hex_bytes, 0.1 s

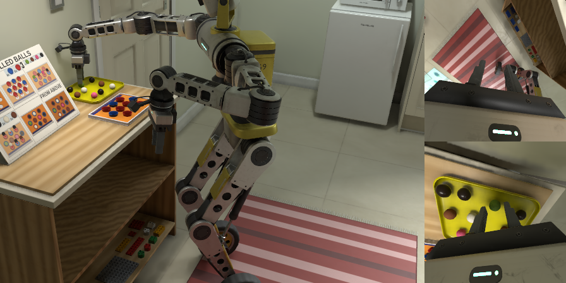R -546 799 2003, 0 100 0, -11 0 99, 37. L -136 697 1252, -10 99 -3, -29 0 96, 42. Base. Camera 851, 2 48 88, 100 -4 0

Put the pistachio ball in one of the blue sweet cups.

80080281B800800800A8B8008008008008008009D6800800800
